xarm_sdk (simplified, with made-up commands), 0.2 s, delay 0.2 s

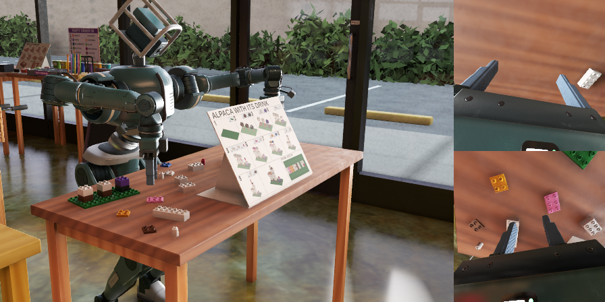R 507 -376 92, 0 0 -100, -64 77 0, 47. L 380 382 117, 0 0 -100, 0 -100 0, 110. Base. Camera 1520 -1263 503, -62 74 -24, 77 64 1
right.set_servo_cartesian([506.9, -376.3, 92.1, 179.9, 0.0, -140.0])
right.set_gripper_position(367)
left.set_servo_cartesian([380.2, 382.1, 116.6, -180.0, 0.0, 0.0])
left.set_gripper_position(850)
base.move(0.0, 0.0, 0.0)

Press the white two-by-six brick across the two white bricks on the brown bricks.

right.set_servo_cartesian([570.2, -386.9, 81.6, 180.6, 0.4, -156.0])
left.set_servo_cartesian([380.3, 382.2, 116.4, -180.0, 0.0, 0.0])
base.move(-0.1, -0.2, 0.0)
